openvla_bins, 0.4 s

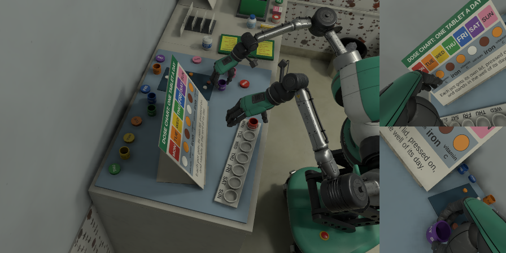R 144 -190 1570, -1 61 79, -96 22 -19, 31, tips 15 24 124, 24 70 125, 6 70 125, -10 40 60, -21 40 54. L 189 -25 1162, -2 61 79, 100 6 -2, 96, tips 15 12 123, 21 -106 124, 4 -106 125, -13 -107 122, -28 -104 102. Base. Camera 1172, 2 -61 -79

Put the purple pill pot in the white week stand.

165 101 93 127 116 113 44 128 130 128 128 128 128 128 128 128 128 129 127 128 129 126 128 128 128 128 128 128 255 128 128 128 128 128 128 128 128 128 128 128 128 128 128 128 128 128 128
